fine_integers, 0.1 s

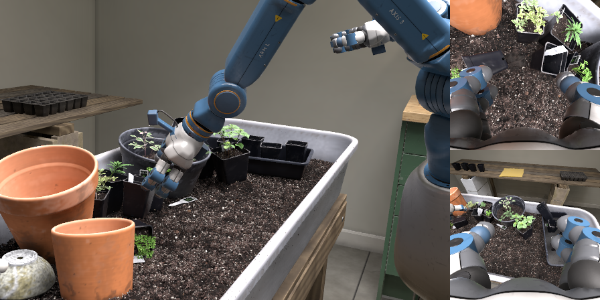R 448 146 406, 55 77 -31, 81 -59 -4, 78, tips 0 -51 116, 15 49 117, -15 49 117. L 301 642 149, 46 43 -78, 88 -36 33, 79, tips 0 52 116, 15 -50 117, -15 -50 117. Camera -673 929 455, 89 -39 -25, -39 -92 6
44813,14603,40571,-19507,-9610,-13810,7756,0,-5105,11598,1517,4943,11737,-1549,4880,11702,30068,64185,14916,-23166,-17443,-10236,7923,0,5165,11619,1527,-5025,11727,-1491,-5010,11728

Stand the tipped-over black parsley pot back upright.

44834,14599,40562,-19511,-9605,-13814,7845,0,-5127,11597,1517,4999,11727,-1549,4911,11702,29085,64799,14181,-24071,-15395,-10948,7971,0,5188,11618,1527,-5108,11713,-1491,-5041,11728
